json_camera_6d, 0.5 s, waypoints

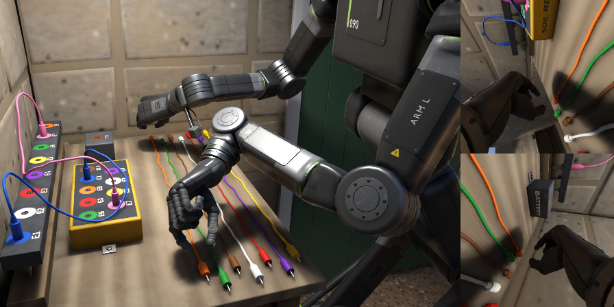R -227 -80 1159, -25 26 93, -95 12 -29, 11, tips 15 28 124, 15 65 125, 6 44 74, -10 40 66, -21 39 59. L -52 145 666, 23 87 -44, 95 -10 30, 12, tips 15 -28 125, 15 -66 125, 6 -43 74, -10 -40 66, -22 -39 60. Base. Camera 460, 2 -91 -41
{"right": {"position": [-0.227, -0.080, 1.159], "rotation": [0.183, 0.958, -0.220, -0.950, 0.115, -0.289], "gripper": 0.011, "thumb": [0.015, 0.028, 0.124], "index": [0.015, 0.065, 0.125], "middle": [0.006, 0.044, 0.074], "ring": [-0.010, 0.040, 0.066], "little": [-0.021, 0.039, 0.059]}, "left": {"position": [-0.052, 0.145, 0.666], "rotation": [-0.212, 0.483, 0.850, 0.949, -0.105, 0.296], "gripper": 0.012, "thumb": [0.015, -0.028, 0.125], "index": [0.015, -0.066, 0.125], "middle": [0.006, -0.043, 0.074], "ring": [-0.010, -0.040, 0.066], "little": [-0.022, -0.039, 0.060]}, "base": [0.000, 0.000, 0.000]}

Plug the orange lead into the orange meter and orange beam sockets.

{"right": {"position": [-0.231, -0.039, 1.179], "rotation": [0.175, 0.965, -0.195, -0.949, 0.113, -0.294], "gripper": 0.011, "thumb": [0.016, 0.028, 0.125], "index": [0.015, 0.064, 0.125], "middle": [0.006, 0.044, 0.074], "ring": [-0.010, 0.040, 0.066], "little": [-0.021, 0.039, 0.059]}, "left": {"position": [-0.051, 0.186, 0.683], "rotation": [-0.211, 0.495, 0.843, 0.945, -0.118, 0.306], "gripper": 0.012, "thumb": [0.016, -0.028, 0.125], "index": [0.015, -0.066, 0.125], "middle": [0.007, -0.044, 0.074], "ring": [-0.010, -0.040, 0.065], "little": [-0.021, -0.039, 0.060]}, "base": [0.000, 0.000, 0.000]}
